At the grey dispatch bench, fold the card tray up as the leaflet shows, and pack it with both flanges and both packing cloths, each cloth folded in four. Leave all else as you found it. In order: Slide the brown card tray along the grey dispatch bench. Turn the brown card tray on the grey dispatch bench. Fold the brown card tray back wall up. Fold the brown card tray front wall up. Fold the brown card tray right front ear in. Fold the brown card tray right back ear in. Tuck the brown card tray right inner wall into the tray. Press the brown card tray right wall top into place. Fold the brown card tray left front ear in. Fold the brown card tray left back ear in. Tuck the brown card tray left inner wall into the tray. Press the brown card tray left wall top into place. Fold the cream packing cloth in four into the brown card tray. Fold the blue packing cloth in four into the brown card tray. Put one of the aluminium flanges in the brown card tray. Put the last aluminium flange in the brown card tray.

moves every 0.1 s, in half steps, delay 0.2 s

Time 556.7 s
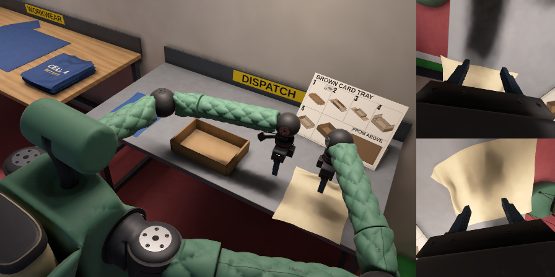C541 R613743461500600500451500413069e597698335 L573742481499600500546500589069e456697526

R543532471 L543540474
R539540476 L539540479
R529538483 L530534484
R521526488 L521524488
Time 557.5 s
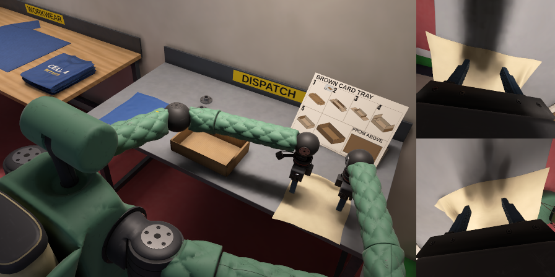C541 R627756452500600501453500412069e596700329 L588756473500600500547501589069e467702514

hold
R500502500 L499504498
R500510500 L499512498
R500520500500498500500 L498522497
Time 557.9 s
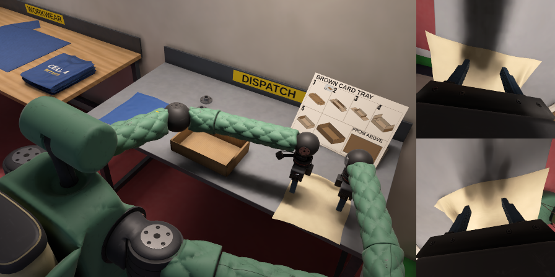C541 R627756452500600500453500412069e596700329 L588755473500600500547500589069e467702514

R500526500 L498526497
R499528498 L501528497
R499526498 L501526497500498500500
R500520500 L498520497
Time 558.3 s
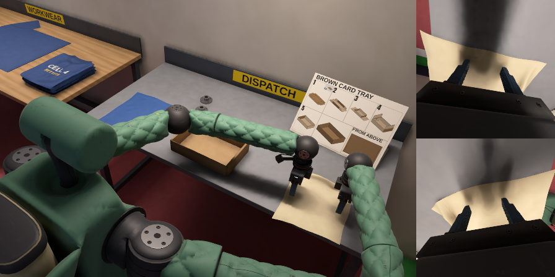C541 R628760452500600500453500412069e596701329 L588760473500600500547501589069e467705513

R500514500500498500500 L497514499
hold
L497498499
hold
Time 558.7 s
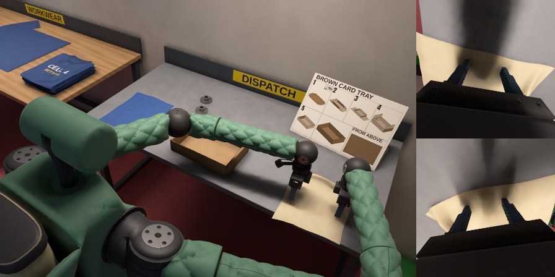C541 R628766452500600500454500411069e596702330 L588766473500600500546501589069e467708512

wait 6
R497498499
R497502499 L497500499
R497504499 L497502499
R497504499 L497504499
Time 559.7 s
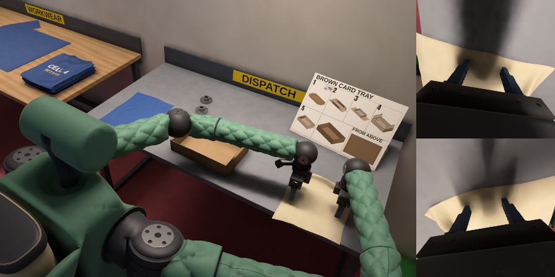C541 R628766452500600500454500411069e596702330 L588766473500600500546501589069e467708512

L497504499
L497506499
hold
R497506499
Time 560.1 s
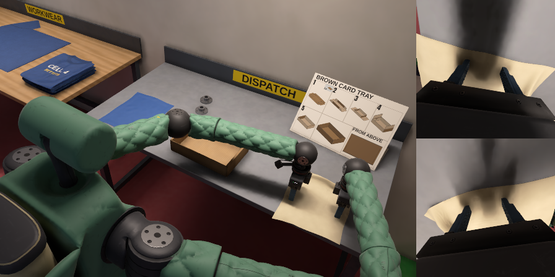C541 R628766452500600500454500411069e596703330 L588766473500600500546500589069e467708512

R497506499500500500493 L497506499500500500493
R497504499 L497504499
hold
hold
R497504499500500500493 L497504499500500500493
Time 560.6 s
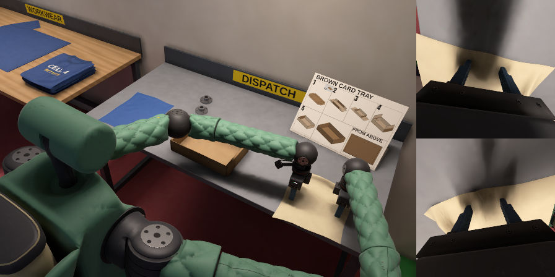C541 R628766452500600500454500411062e596703330 L588766473500600500546500589062e468708512

hold
hold
hold
R497504499500500500493 L497502499500500500493
hold
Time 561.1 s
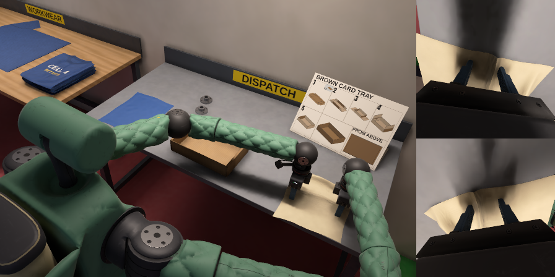C541 R628766452500600500454500411055e596703330 L588766472500600500546500589055e468708511

hold
R497502499 L497504502
R497502499500500500493 L497504502499500498492
R497504499
L497504499
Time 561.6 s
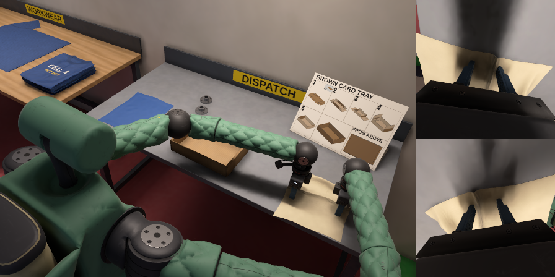C541 R628766452500600500454500411048e596703330 L588766473499600500546500589049e468708511

hold
R496504498500500500492 L497504499500500500493
hold
hold
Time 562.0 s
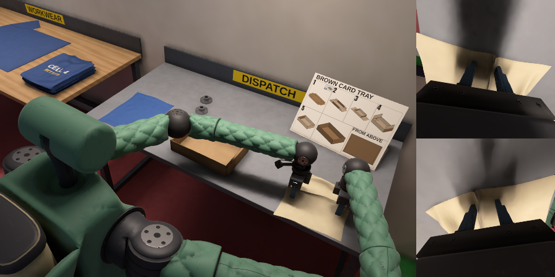C541 R628766452500600500454500411034e596703330 L588766473500600500546500589034e467709512

R497504499
R497504499500500500494 L497502499500500500493
hold
L497504499
hold
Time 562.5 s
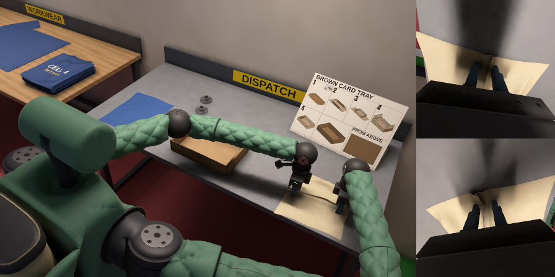C541 R628766452500600500454500411028e596703330 L589766473500600500546500589027e468709512

R499504498500500500492 L497504499500500500493
hold
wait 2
R497504499500500500493 L496504501500500500493
hold
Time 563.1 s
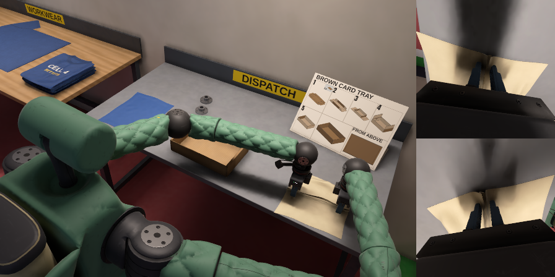C541 R628766452500600500454500411020e596703330 L589766473500600500546500589020e468708511

hold
hold
R497502499500500500495 L497504499499500498495
hold
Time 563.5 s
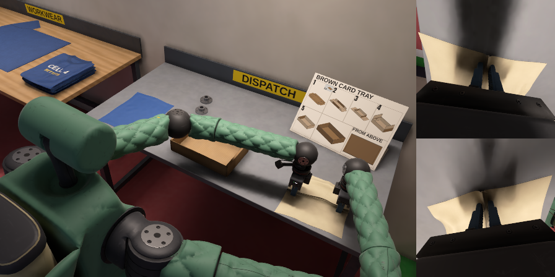C541 R628766452500600500454500411013e596703330 L588766473500600500546500589014e468708511

R497504499
hold
R497504499500500500495 L497504499500500500495
hold
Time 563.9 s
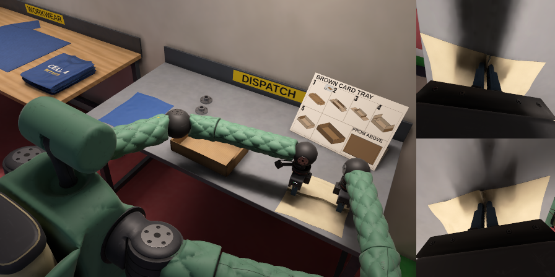C541 R628766452500600500454500411007e596703330 L588766473500600500546500589008e467709512

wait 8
R498494497 L497494499
R498482497 L497482502
R499466498 L498468504
R498456501 L498456504
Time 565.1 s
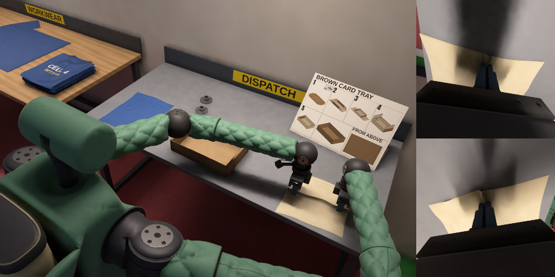C541 R629766452500600500454500411003e596703330 L589766473500600500546500589003e467709512

R499450506 L498450504
R500452507 L499454506
R502456511 L503458508
R505458511 L504456509
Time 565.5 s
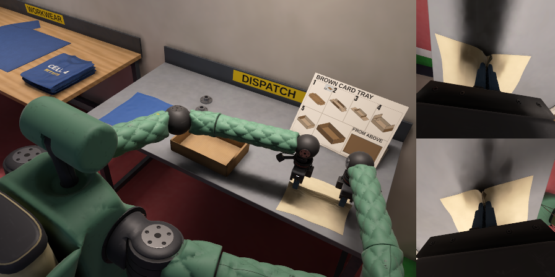C541 R629757453500600500454500411003e596701330 L589757474500600500546500589003e467705513

R505456511 L503456512e516474484
R503454512 L503458512e518476483
R503452515e506496530 L504454514
R506456516e507490536 L506456516
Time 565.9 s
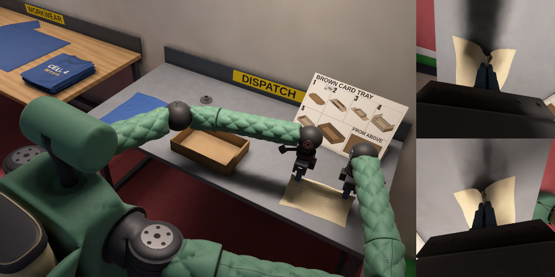C541 R630749455500600500454500411003e597700332 L590749476500600500546500589003e468700512

R508456519 L506456520
R507462522 L506462520
R508464523 L508464523
R510472522 L509474525
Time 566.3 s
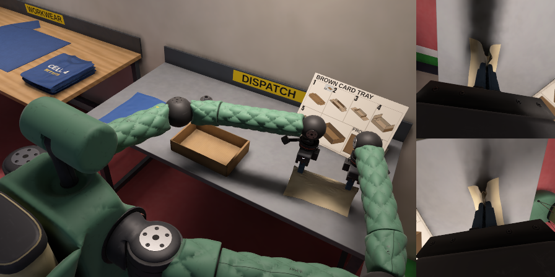C541 R632740459500600500454500411003e598697337 L592740480500600500546500589003e469694512

R511476527 L512478525
R512480528 L512482525
R509486525 L508486523
R507492517 L505490518
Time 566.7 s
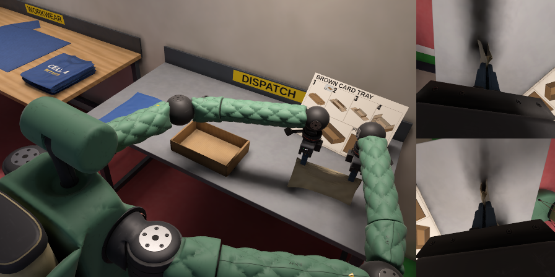C541 R635735465500600500454500411003e599696343 L595735486500600500546501589003e470691510

R501494509 L502492511
hold
R497496499
hold
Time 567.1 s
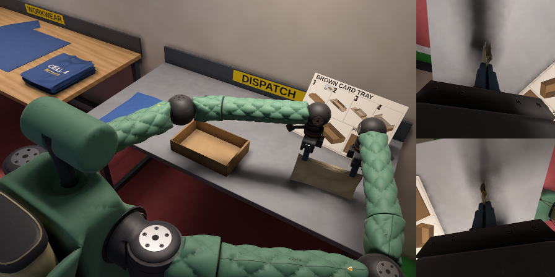C541 R637734468500600500454500411003e599696348 L597734489500600500546500589003e471690509

hold
hold
hold
hold
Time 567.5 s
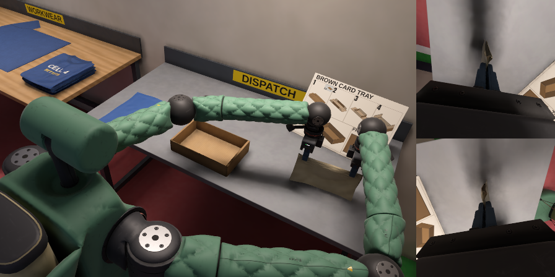C541 R637734468500600500454500411003e599696348 L597734489500600500546500589003e471690509

hold
hold
hold
hold
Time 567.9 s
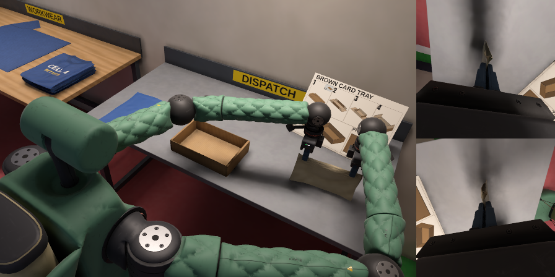C541 R637734468500600500454500411003e599696348 L597734489500600500546500589003e471690509

hold
hold
hold
hold
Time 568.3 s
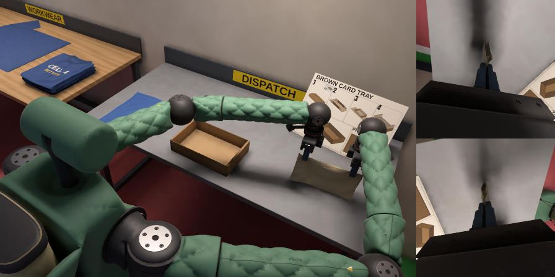C541 R637734468500600500454500411003e599696348 L597734489500600500546500589003e471690509

hold
hold
hold
hold
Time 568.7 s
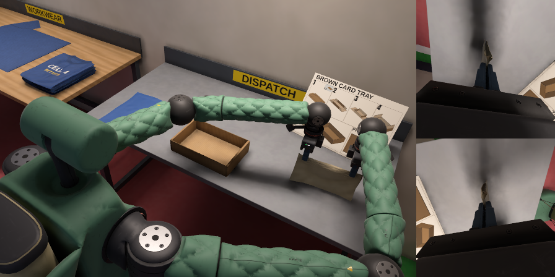C541 R637734468500600500454500411003e599696348 L597734489500600500546500589003e471690509

hold
R494498492502500499500 L492500491502500499500
R489502483504500499500 L489504483503500498500
R486508476506500498500 L486510476506500498500
R483512471507500496500 L483512471508500497500
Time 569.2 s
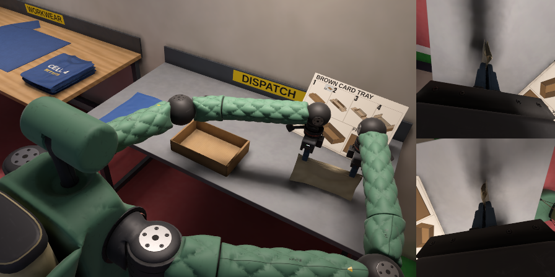C541 R636734467500600500454501411003e599696347 L596734488500600500546500589003e471690509

R483514471511500495500 L482514469510500493500e503506498
R483514471513500494500 L483516471512500492500
R483516471511500495500 L482516473511500495500
R482516473511500495500 L482518473509500496500
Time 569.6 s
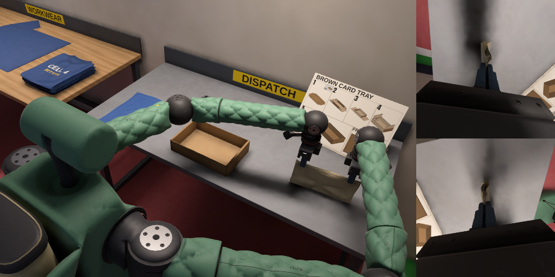C541 R634737462503600506454507411003e598697337 L594737483503600506546493589003e469691512

R485518474511500495500 L484518472511500495500
R485520474509500496500 L484520472510500493500
R484522472509500496500 L484522472508500494500
R483520475508500494500 L483522475509500496500
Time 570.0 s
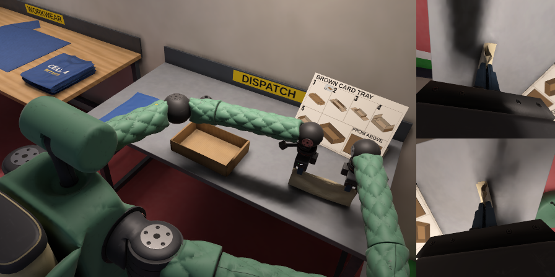C541 R631742456507599514455516412003e595698326 L591742477507599514545484588003e467692514

R484520477510500493500 L485522474509500496500
R486522476511500495500 L485522474510500493500
R486524476511500495500 L484524477510500493500
R486524476511500495500 L486524478511500495500
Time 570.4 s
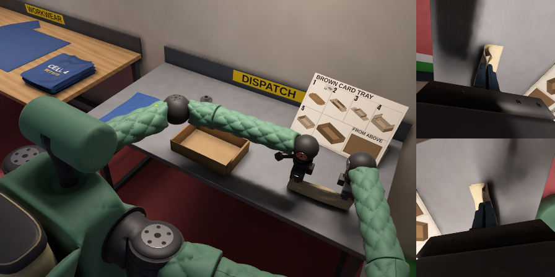C541 R628747451511597521456524414003e592697316 L588747471510597521545477586003e467693514

R484524477511500495500 L486526478509500496500e512510485
R486524478511500495500 L486524476509500496500e512506485
R486524478510500493500 L484526477511500495500
R487526477508500494500 L487526477508500494500
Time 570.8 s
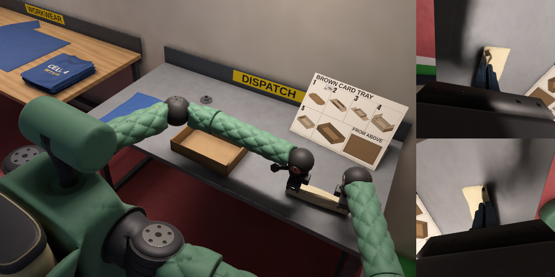C541 R625753446514595529456532416003e589696307 L585753466514595528543469584003e467695514

R488522479508500497500 L488522479508500494500
R488522482508500497500 L488522482507500496500
R490518485507500496500 L490518485506500498500
R492512488505500497517 L492512491504500499517
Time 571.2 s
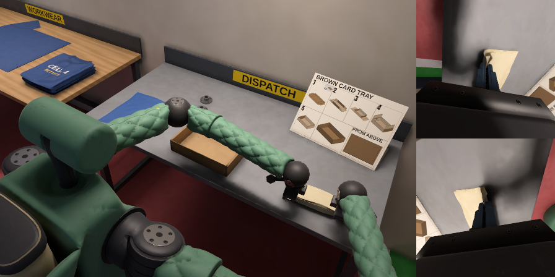C541 R623759441517592535458539418003e585695299 L583759462518592534542461582003e468696513

L494504494
R496498498 L496498498
hold
R497496499500500500522 L497496499501500497522
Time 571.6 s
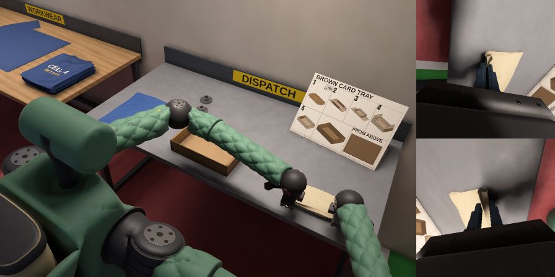C541 R622763439519590538458543420020e584694296 L582763460519591537542458581011e468697512

R497496499
L497496499500500500500
hold
hold
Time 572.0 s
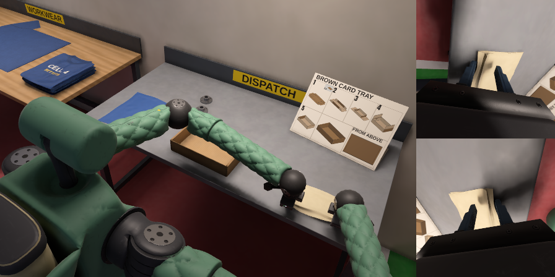C541 R622763439519590538458543420042e584694295 L582763459520591538541458581042e468697512

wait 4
R497494502
hold
R497496499
hold
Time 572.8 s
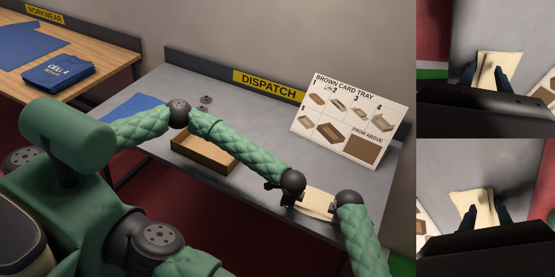C541 R622762439519591538458543420042e584694296 L582763459519591537542458581042e468697512

hold
R494494494 L497494495
R492490488500500500503 L493492490500500500503
R490484485 L490488485
R490476485498500501500 L488480486
R492464488494500502500 L483462492494500502500
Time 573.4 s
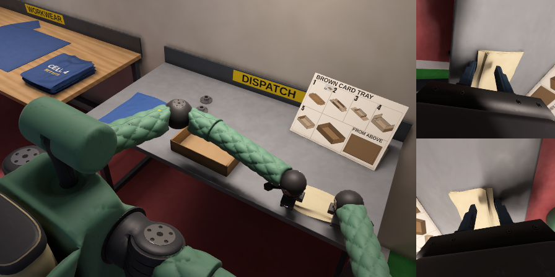C541 R621762438519591538458542420043e583694294 L581762458519591537542458581042e469697512

R494454492489500505500 L476448497487500506500e492486510
R492454496486500507500 L469444504484500508500e488488515
R494460494486500507500 L468446509484500508500
R495470496487502506500 L461450521483500507500
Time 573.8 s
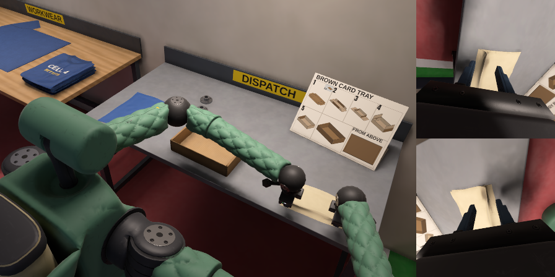C541 R620756435517592534457538418045e583693294 L578755457517593533542462582045e467694514

R494480499488506508500 L453454531480500506500
R495484503488510508500 L445458544480502506500
R494486506487514509500 L438460551479502504500
R493486507487518509500 L430462561478502503500e429516560
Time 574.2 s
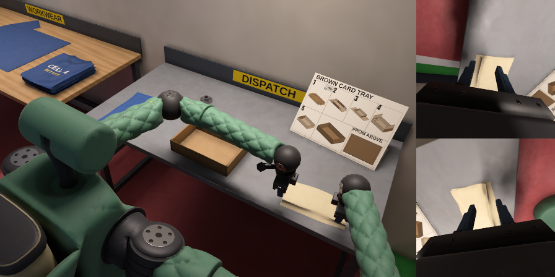C541 R619750434512596525454528416045e585693297 L570745461512597521544476586045e459693522

R494486509487524509500 L426464569478502503500e423514561
R492488513487526509500e521514546 L423468571482502502500
R492494513488528511500 L421476570485502503500
R494486516489530509500 L423474571487502502500
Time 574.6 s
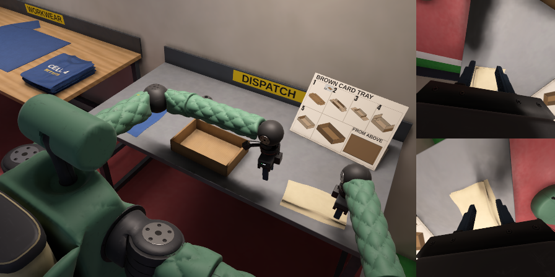C541 R618747436508599514441516421045e588694304 L556737474510599505546491588045e443695537

R491492516491532508500 L423486568491502501500
R490492517493532507500 L428492565496502501500
R490492517492532506500 L429496562
R490494517495530503500 L428498561499502503500
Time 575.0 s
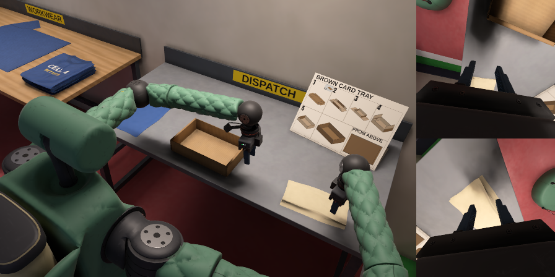C541 R617746440503600504422505437045e592696314 L538733491510599495548500588045e419699550

R492496517497528502500 L426498562e429500526
R491496516498526501500 L427496561502502503500
R490498517500526500500 L426496562
R490498517500528500500 L424496563502500503500
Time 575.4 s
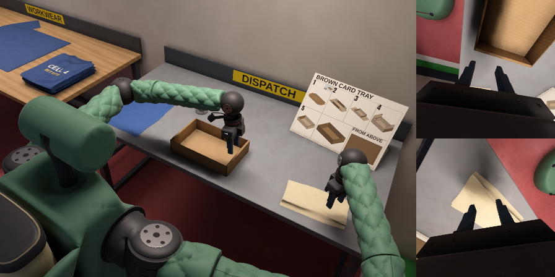C541 R615745443500600500411500453045e593698318 L525733503509599494549501587045e406699555

R490500517500526500500 L423498561502500503500
R488500518500526500500 L424498563503502505500
R488502518500528500500 L422498564e426494511
R488502518500526500500 L425496560501500504500e431496508
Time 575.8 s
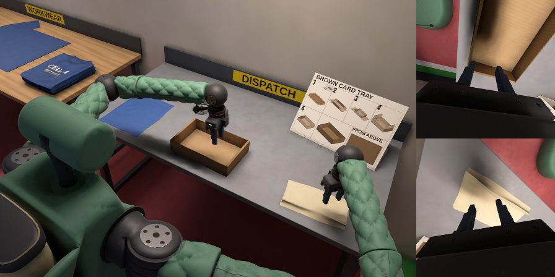C541 R614746447500600500404500472045e594699322 L509733516507600496549500587045e388699560

R488504518500528500500 L421496562503500505500e431500505
R488504518500528500500 L423498561e432504502
R488504518500528500500 L424498563502502503500e431502501
R488504515502526499500 L424498563e430496499
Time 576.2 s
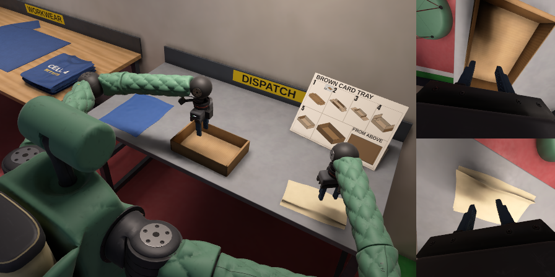C541 R612747451500600500400500492045e595700326 L493733530503600498550500587045e370698562

R488506515502526499500 L423498561502500503500e433498497
R490506514500526500500 L423496561502500503500e436502495
R491506516500528500500e506504527 L426496562e434500491
R492512513500528500500 L426498562501500502500
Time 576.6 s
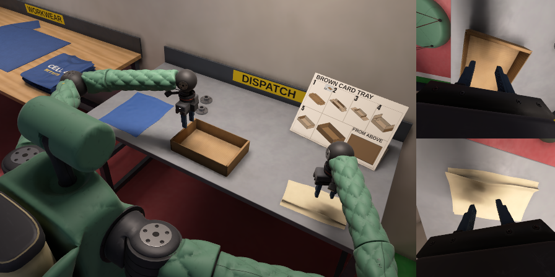C541 R609749455500600500401500512045e596701328 L477733543501600499551500586045e353697562

R492512513500526500500 L426498562
R492516510500524500500 L426498562
R494514509500524500500 L425500565
R494512506500518500500 L426502566
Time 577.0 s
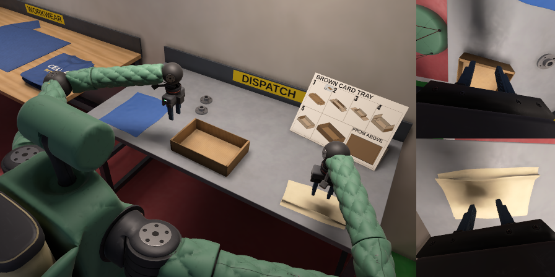C541 R608752458500600500405500532045e596702331 L462733557500600500551500586045e337697559

R494508506500512500500 L426502566e448500484
R497502502500508500500 L426502566e448494484
L426504569500502500500
L428506568
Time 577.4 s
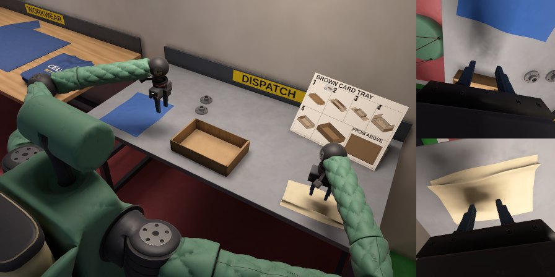C541 R607755460500600500411500545045e596703333 L446734571500600500551500586045e322697556

L426506566
R497498499 L427510563
L426510566e466500485
L429512562
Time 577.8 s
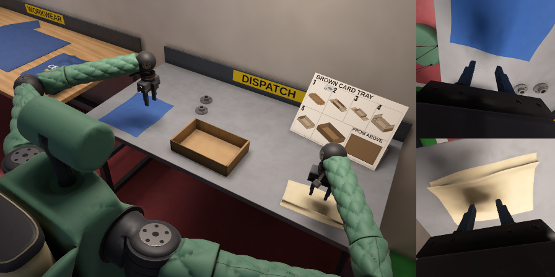C541 R607755460500600500411500546045e596704333 L431735586500600499552501586045e310697551

L431512558
L430514554
L429516552
L428520551
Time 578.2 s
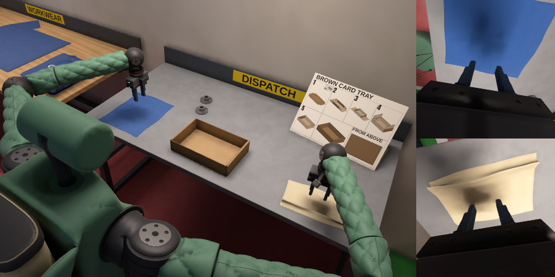C541 R607755460500600500411500546045e596703333 L416738600500600499552501586045e301697547

L432526546e481500489
L436536538
L445544530
L456542525
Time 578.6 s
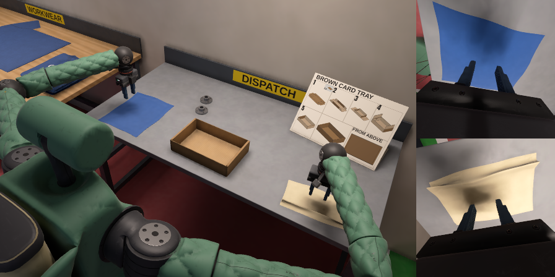C541 R607755460500600500411500546045e597703333 L401744611500600499552501586045e294697543

L468530517
L483514507
hold
hold
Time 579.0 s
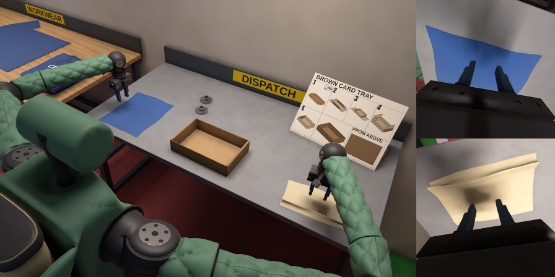C541 R607755460500600500411500546045e596703333 L391752617500600499552501586045e290699540

hold
L499496498
hold
hold
R501498497
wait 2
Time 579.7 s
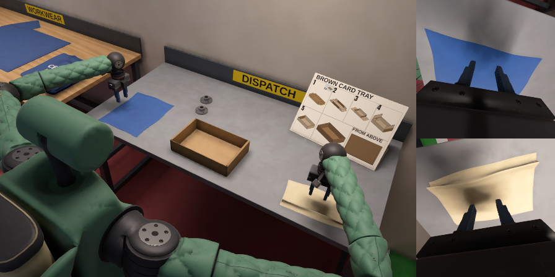C541 R607755460500600500411500546045e596703333 L390753617500600500552501586045e289699540

hold
R499504498
R498512497
R498520497502498499500
R498524497
